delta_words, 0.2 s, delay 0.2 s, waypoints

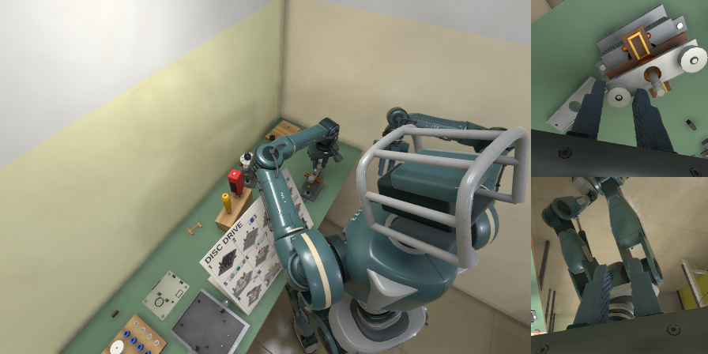R 441 763 589, -3 87 -50, 100 0 -5, 20. L 213 826 676, 0 100 0, -97 0 -25, 28. Base. Camera 958, -1 80 60, 100 1 0

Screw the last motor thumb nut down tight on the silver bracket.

R right 0 L up 1 ccw 51 B500500500
